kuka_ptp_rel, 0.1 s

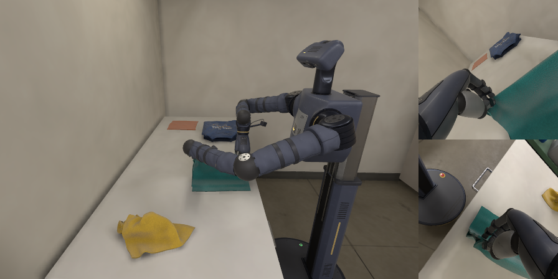R joints 72 43 -82 131 78 -82 -3, 338 -110 934, 0 -41 -91, 0 91 -41, 1, tips 12 38 124, 20 54 125, 1 54 126, -13 48 122, -28 49 110. L joints 70 14 -80 63 123 -46 -65, 582 -109 934, 0 -41 -91, -1 91 -41, 0, tips 18 -44 122, 21 -58 127, 4 -54 126, -12 -48 122, -28 -50 109. Torso joints 708. Base. Camera 479 995 1487, 4 -93 -38, -100 -4 0

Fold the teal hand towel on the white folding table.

R: PTP_REL {A1 -0.99, A2 1.39, A3 -0.89, A4 -0.24, A5 -1.17, A6 0.40, A7 -1.43}
R: GRIP(0.3)
L: PTP_REL {A1 -1.50, A2 -2.02, A3 0.96, A4 -2.68, A5 0.17, A6 0.08, A7 -2.28}
